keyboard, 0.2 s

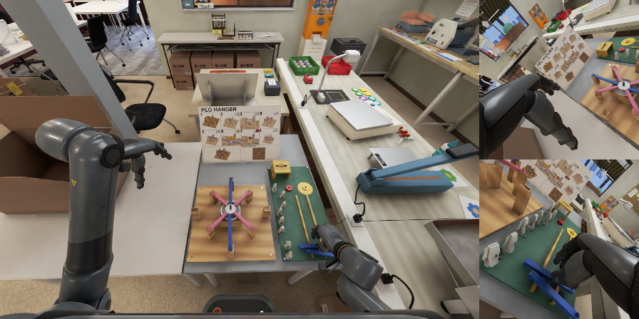R 294 712 217, 0 100 9, -4 -9 100, 14, tips 17 32 124, 25 63 125, 6 63 125, -13 40 67. L -254 417 331, -1 100 -1, -33 -1 -94, 96, tips 17 13 122, 29 -106 123, 6 -107 125, -18 -107 121. Base. Head 0 49. Camera 759, 0 75 66, 100 0 0

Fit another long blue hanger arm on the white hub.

R> f5 w1 i1
